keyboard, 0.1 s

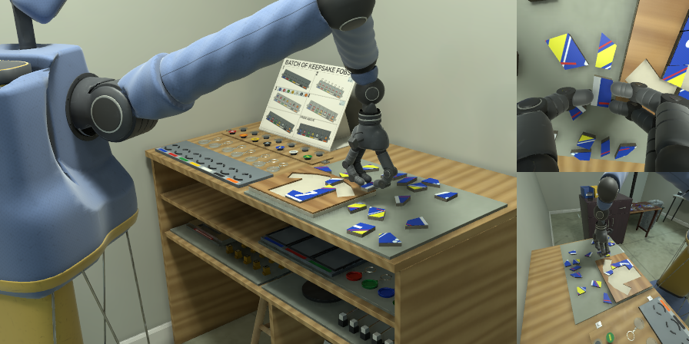R 263 655 1693, 0 100 0, -66 -1 75, 23, tips 0 -25 159, 15 20 160, -15 20 160. Base. Camera 1579, -2 33 94, 100 7 0

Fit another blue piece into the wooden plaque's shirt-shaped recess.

> a15 w9 e8 x15
